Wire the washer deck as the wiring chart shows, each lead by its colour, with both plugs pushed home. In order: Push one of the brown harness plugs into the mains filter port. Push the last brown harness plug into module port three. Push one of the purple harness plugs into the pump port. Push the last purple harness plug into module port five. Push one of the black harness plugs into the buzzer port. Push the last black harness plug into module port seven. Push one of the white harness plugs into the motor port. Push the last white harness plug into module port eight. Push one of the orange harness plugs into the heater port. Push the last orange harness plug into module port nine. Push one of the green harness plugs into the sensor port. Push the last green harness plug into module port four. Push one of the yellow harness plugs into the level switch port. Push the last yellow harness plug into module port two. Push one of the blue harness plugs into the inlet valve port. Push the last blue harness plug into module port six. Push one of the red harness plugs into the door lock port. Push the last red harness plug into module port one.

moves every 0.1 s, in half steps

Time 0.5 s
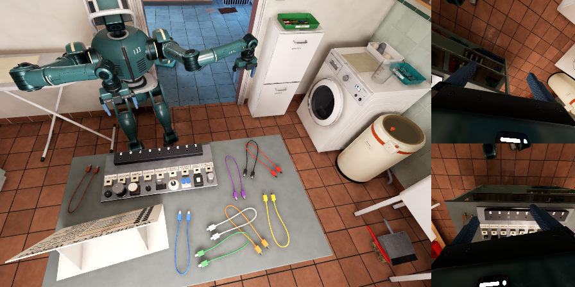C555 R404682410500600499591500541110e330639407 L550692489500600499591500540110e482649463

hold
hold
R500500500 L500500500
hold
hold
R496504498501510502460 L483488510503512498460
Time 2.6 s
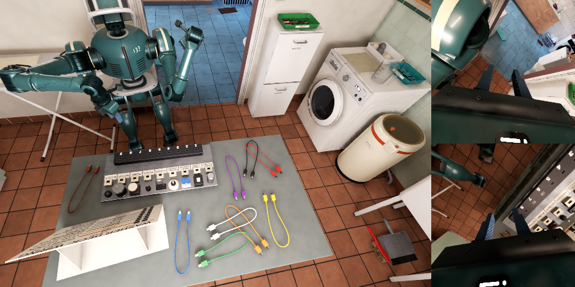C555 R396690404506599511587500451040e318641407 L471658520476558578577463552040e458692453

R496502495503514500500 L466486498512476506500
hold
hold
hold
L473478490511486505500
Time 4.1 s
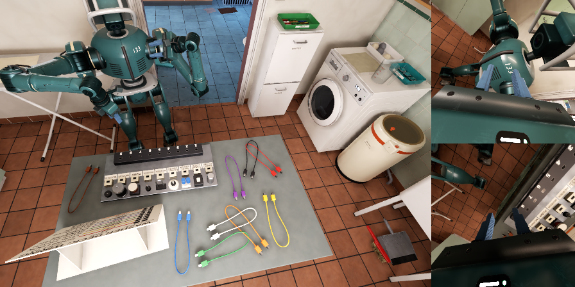C555 R395691403506599512584501445040e318642408 L432646468409538514485438577040e490699474

L564568351497416455500e620438620
L602566378495422452500e593432613
L625560406492428452500e566446603
L631554431489436451500e549452598
L626550452489446454500e536462590
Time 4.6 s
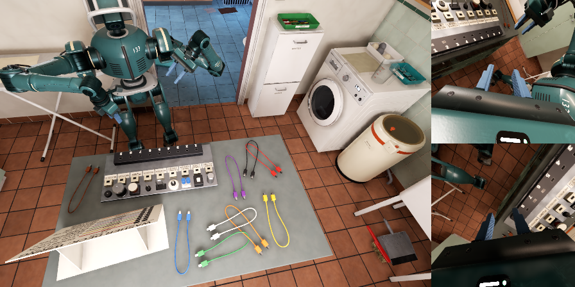C555 R395691403506599512584501445040e318641408 L460662441443571459421464549040e513684502

L610552464488456457500
L594556469489464458500
L573558471489472461500
L557554476490478465500
L531534485493488478500
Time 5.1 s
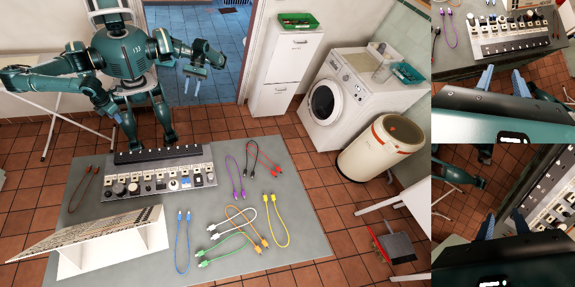C555 R395691403506599512584501445040e318642408 L481676433482578440404498526040e516683516

L511512495
hold
hold
hold
B501497502
B503492504
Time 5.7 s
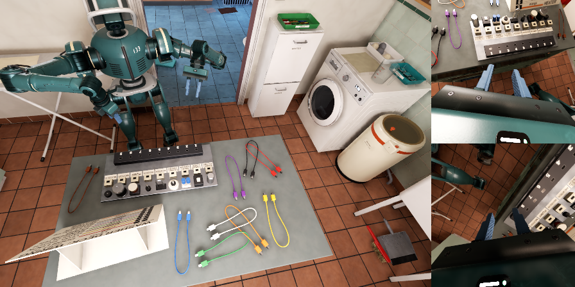C555 R395691403506599512584501446040e318642407 L481677433484578440403500525040e516683517

B505487507
B507482510
B509477513
B511472516
B512469518
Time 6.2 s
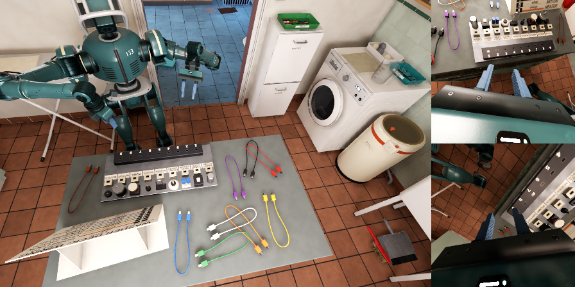C555 R391691394506599512586501450040e314642396 L476677428487578439402500521040e508683514

B513467519
B513465520
B514464521
B514464521
B514465520
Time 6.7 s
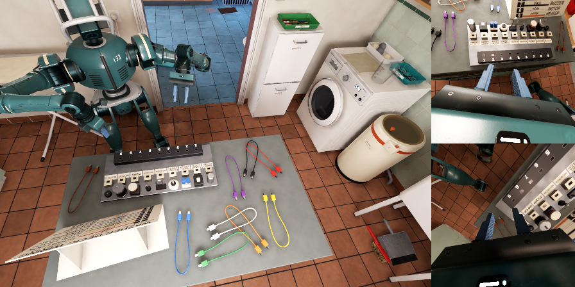C555 R387691382505599512590501456040e309642377 L469677422491578438401500514040e493683509

B513466519
B512468518
B511472516
B510476514
B508480512
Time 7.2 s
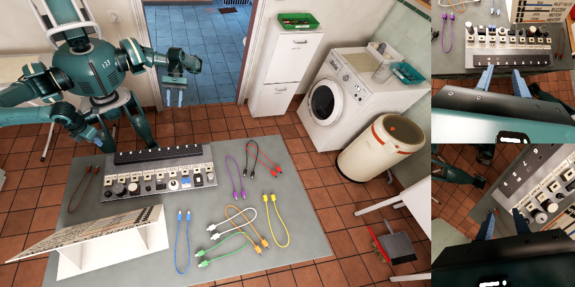C555 R383691369504599513592501462040e306642360 L462677414495578438400500507040e481683503

B506484509
B504490506
B502495502
hold
hold
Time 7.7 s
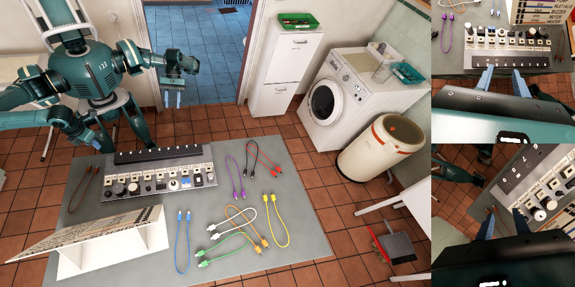C555 R382691366504599513593501463040e305642354 L461677412496578438400500506040e478683501

hold
hold
R491518492512496496500
R481540481525492494500
R466566468541486492500
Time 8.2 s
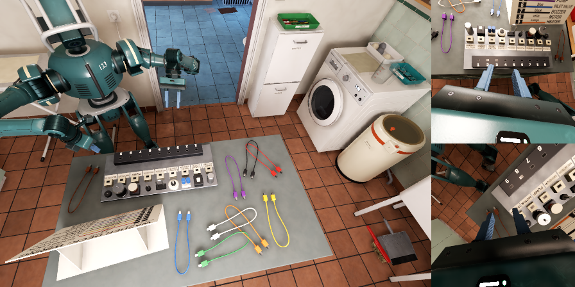C555 R379696363506597525595503468040e303646353 L460677412496578438400500506040e478683502

R458584459555482490500
R452596458558484487500
R452600461555486487500
R455602466552486487500e505576496
R462598471548488485500e523572498
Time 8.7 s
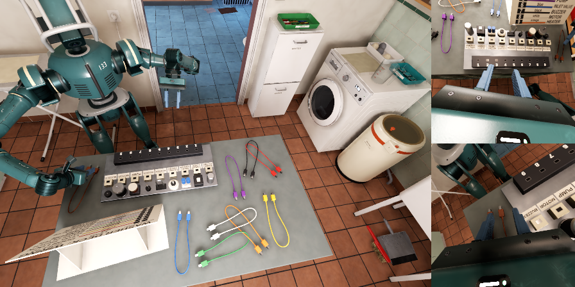C555 R367723353509570571599504484040e297669351 L460677412496578438400500506040e478683501

R469580478537490486500
R478556487525494489500
R490528493
R498508497502498499500
R500500500
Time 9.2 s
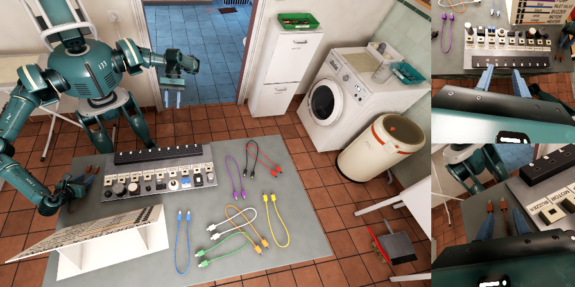C555 R363733350510557581599499488040e302679351 L460677412496578438400500506040e478682502

hold
R502502503500502500490
R503510520501504502500
R502520540501506502489
R504526546500508500500
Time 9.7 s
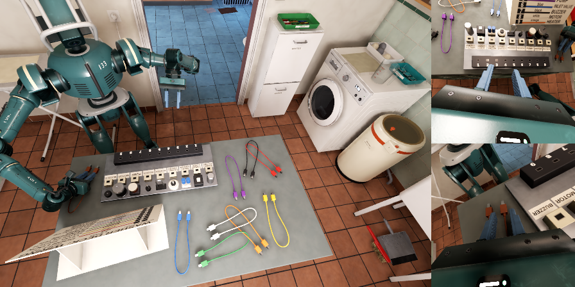C555 R363735355512557581599500486028e299680351 L460677412496578438400500506040e478682502

R505524541
R503522528500504500500
R502520516
R500520510
R503518508
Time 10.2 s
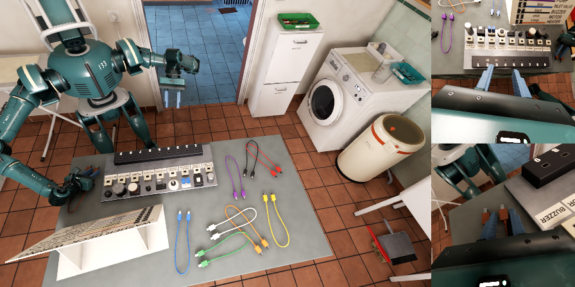C555 R364742362514557581598500482028e296683352 L460677412496578438400500506040e478682502

R502512503
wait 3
R500502500
R500502500498500501473
hold
hold
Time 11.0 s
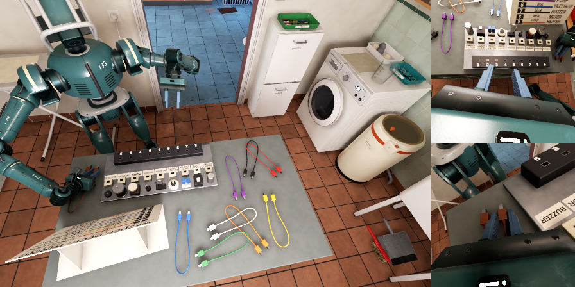C555 R365742362514557581598500482018e297683352 L461677412496578438400500506040e478682502

hold
hold
hold
R498490501
R498474501 L496500498
